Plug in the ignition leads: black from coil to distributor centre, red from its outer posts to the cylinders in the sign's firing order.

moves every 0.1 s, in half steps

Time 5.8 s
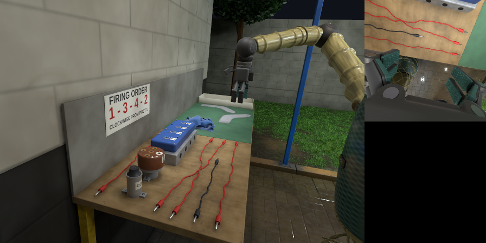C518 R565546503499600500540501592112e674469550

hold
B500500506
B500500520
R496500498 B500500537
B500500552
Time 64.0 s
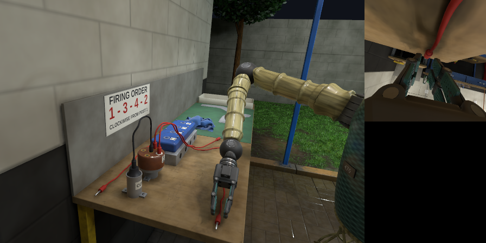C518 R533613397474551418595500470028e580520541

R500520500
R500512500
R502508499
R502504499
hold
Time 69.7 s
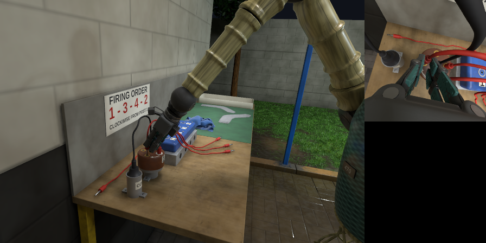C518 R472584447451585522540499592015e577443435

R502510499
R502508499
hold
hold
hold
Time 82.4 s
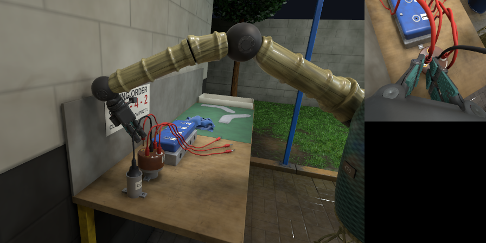C518 R456579458543585531559499419015e544487434

R501508497
R501514494
R501518494
R502518496502500499500
R501514497
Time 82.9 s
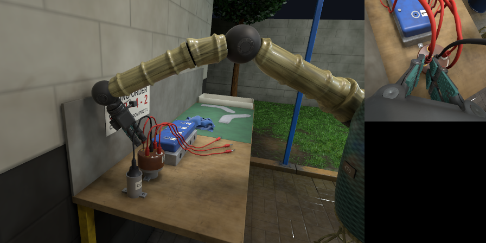C518 R456583457543584531559499419015e543489433

R502512499
R500512500
R500510500
R500506500
R502502499
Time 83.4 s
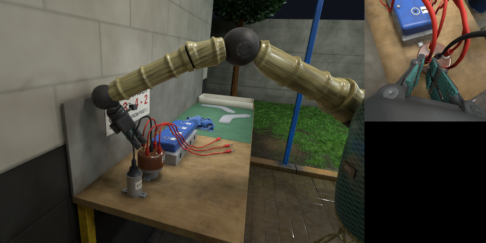C518 R456586457544584531559499419015e542491433

hold
hold
hold
R500502500494500506500
R502502499490500514500
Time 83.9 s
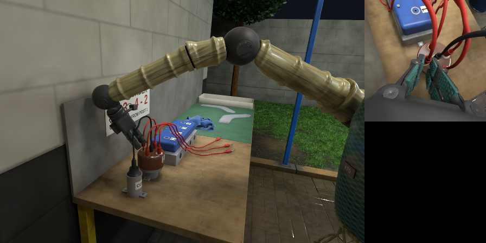C518 R456586457542585531559499419015e543489433

R503504501484500522500
R503506501478500528500
R500510500476500532500
R500518500478500528500e532444550
R500526500482502521500
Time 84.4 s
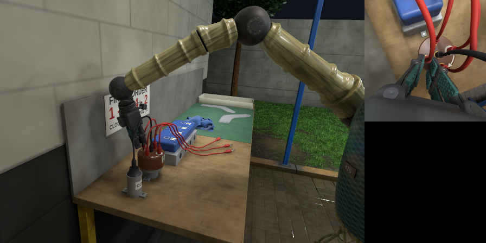C518 R457586457521597516559501420015e550474441

R500534500489502512500
R501546497494500506500
R501558497
R499564498
R500564500
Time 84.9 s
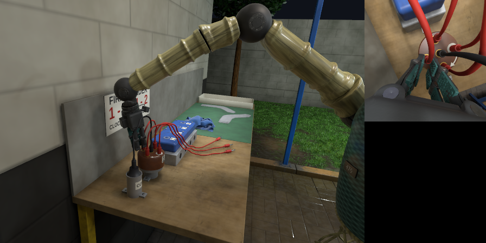C518 R457589457516598513559501419016e551473443

R503554501
hold
R503532501
R503522501
R503514501
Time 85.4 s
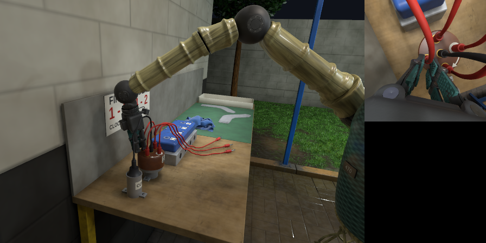C518 R457591457516598513559501419015e551473443

R502506499
R502504499
hold
hold
R502500499
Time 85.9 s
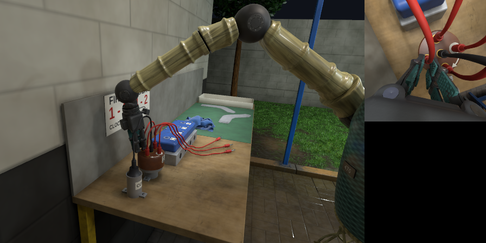C518 R457591457515598512559501419015e551472444

R502494499497500499510
R502494499497500499508
hold
hold
R497500499
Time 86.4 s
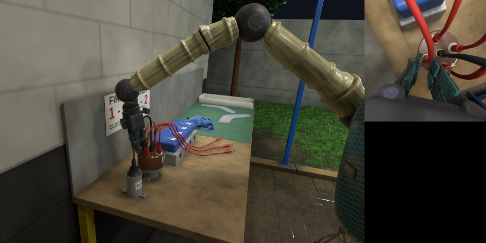C518 R457590457515598511559499419023e552472445

R495492496
R490480492
R480464484
R473452480
R472444478500498500500e501500494
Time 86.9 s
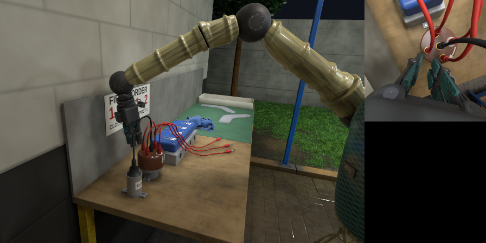C518 R453583454515598511559499419023e551472443

R477440479500494500504e505494497
R489438483498486501500e517478501
R502438489497480502509
R515436493495474503500
R521434496493468504505
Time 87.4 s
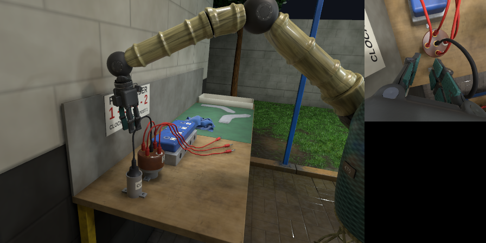C518 R452565450511599510572499431036e556465443

R524430497493466504500
R526426495493464504500
R527418494492460503500e550446537
R529412493489456502500
R531410497489456502500
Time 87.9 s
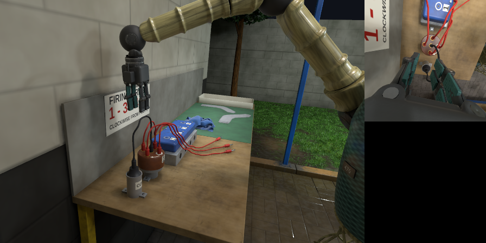C518 R459543449504600506593498462038e569450451

R532410498489454502500
R531424511490454499500
R531444530490454499500e538480571
R532470560489454498500e534492590
R531488582488454496500e528504596
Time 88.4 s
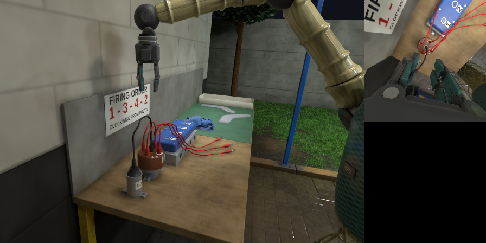C518 R468528458503600498600497505038e582442468

R531498592490454495500e526512600
R532502594491454497500e524518596
R533502593491452497500e525522591
R534500594491452494500e522526586
R533498595493454493500e518528579
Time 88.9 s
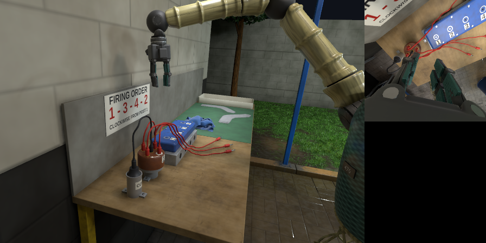C518 R476528484509599492588496547038e589447493

R532500594493454493500
R533500593492452491500
R533498593492452491500
R532500594495454492500e511532555
R532500594496454491500e511532550
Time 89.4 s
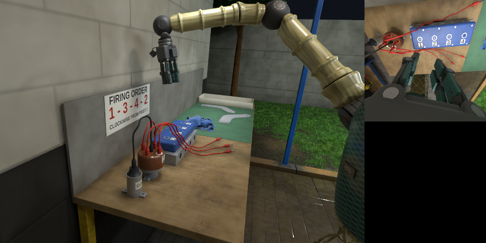C518 R484528507518598491563495578038e593455510

R533500593496454491500
R533498593498452489500
R533498593500452488500
R531502592500454488500e505526530
R523514587500454488500
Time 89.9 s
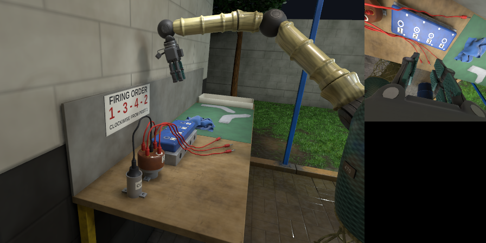C518 R493528532529596499523494597038e596462520

R514528581501452490500
R497550566501452490500
R485568555503452491500
R478580550505452490500e464542507
R476584551505452490500e465546508
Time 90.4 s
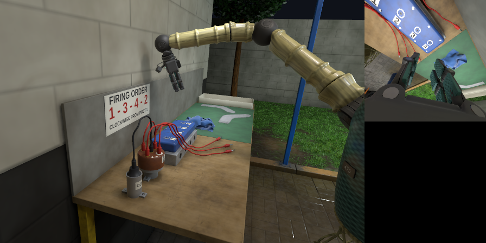C518 R492544552536592516474493596038e590471524

R476584551506452491500
R475582550506452494500
R475582550507452493500
R475584550508452495500e478540510
R473584551508452495500e485538510
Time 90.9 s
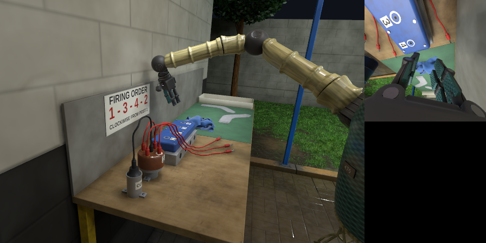C518 R485567567531588536435492576038e582482526

R475584550508452495500e486538511
R475582550509452496500
R474582548509452499500
R475578547509454499500
R475574542509456499500e498532516
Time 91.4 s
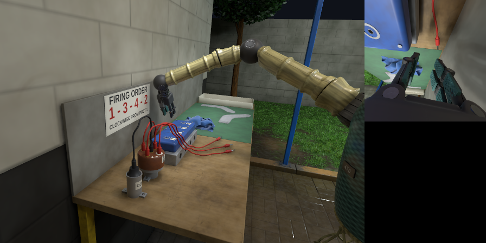C518 R479589581516584552410491542038e579492529

R475572540509458499500e498534516
R478570536507460500500e501532516
R482560528506470501500e500528512
R488550518506480501500e495526508
R490536506504488502500e494518502
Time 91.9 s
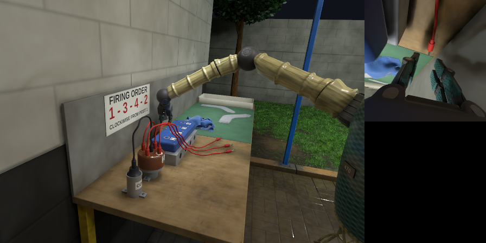C518 R475605589502580560402491516038e578501533

R494524499e493512500
R498512497
R499502498
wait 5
R499498498
hold
hold
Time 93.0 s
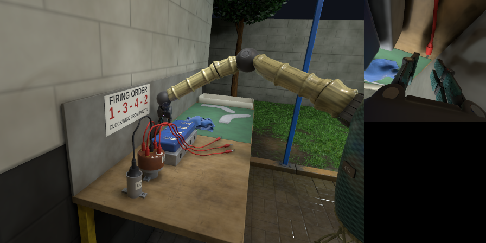C518 R474608589500580560402490514038e577503533

R501498497
hold
R499498498500500500497
R496502498504496495500
R495510496508490490494
R492516495509486485500
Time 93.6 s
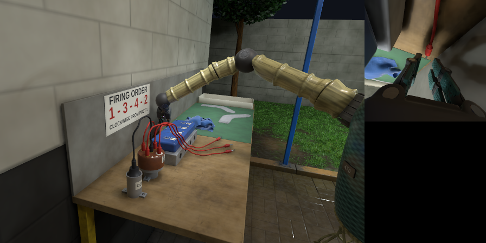C518 R473609589501578562401494509029e575504531

R493520497509486485500
R496522498506490491500
R499520498502494496500
R502518499
R499516498
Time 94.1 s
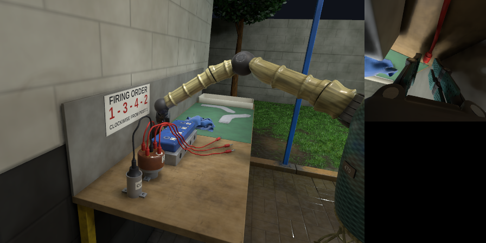C518 R472615589502576565400500503029e571507528

R499512498
R499508498
R502502499
hold
R502498499500500500471
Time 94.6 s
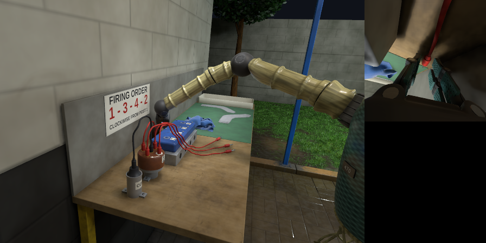C518 R472617589502576565400500503029e570508528

hold
hold
hold
hold
hold
R499490498e505498504
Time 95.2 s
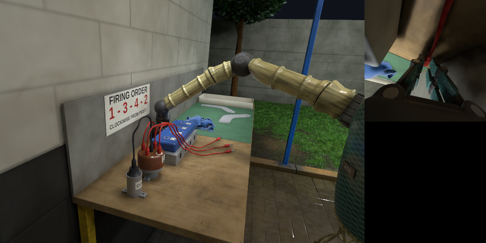C518 R472617589502576565400500503015e570508528

R499478498501502502500e508492505
R502464496500506504500e515480505
R506456494497510509500
R506452491493518519500
R510454489491526527500
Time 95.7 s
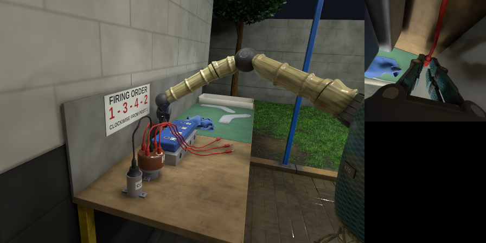C518 R473607587500578563401490513015e575503530

R511454488490532533500
R513454487489536535500
R512452485489538538500e546466523
R512452485489536538500e547470525
R513452487488534536500e546470523
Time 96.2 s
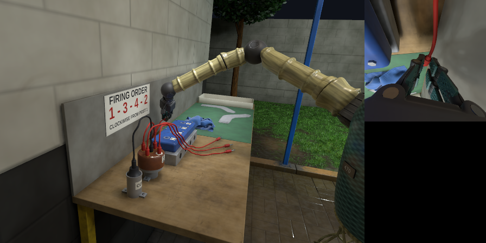C518 R476594584492583556420462545015e586493535

R512452485488536536500e546470520
R512452485488536536500
R512452485488536536500
R510452486489536535500
R512454485489536535500
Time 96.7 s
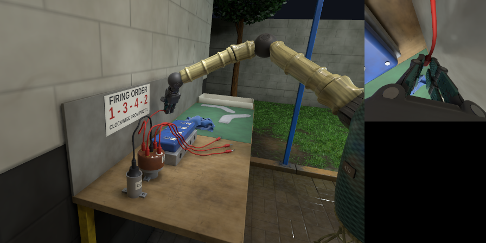C518 R479582581482584551456447572015e598485540

R517462482489536535500e550480518
R521470477489536538500
R528484473489536538500
R532492468488534536500
R534498464488534536500e550490518
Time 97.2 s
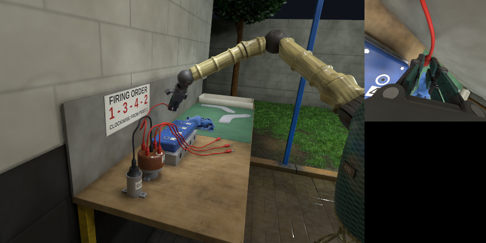C518 R486576574470581550501447585015e611479544

R536498463488536536500e548494519
R537500465489536535500e546500520
R534498464489536535500
R534498464488536536500
R534498464489536538500
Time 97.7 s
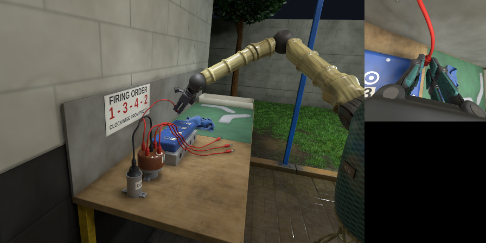C518 R494576565461575553540462583015e624479549

R535500466489536538500
R535500466488536536500e535526525
R533498467488536536500e532530524
R532500468489534535500e526530522
R524508475492528529500e514526517
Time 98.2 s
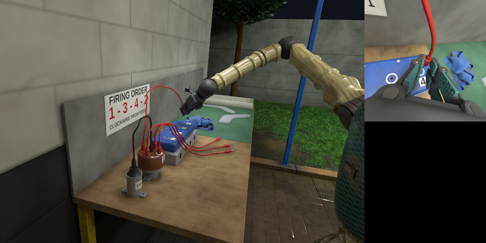C518 R504577556455566560576493565015e633485555

R515516486494522520500
R505518497496512512500
R499518503
R498512504
hold
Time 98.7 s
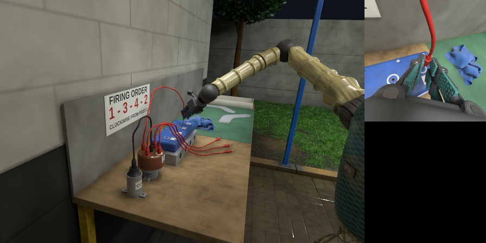C518 R505581556455564562581500559015e632489557

hold
hold
hold
hold
hold
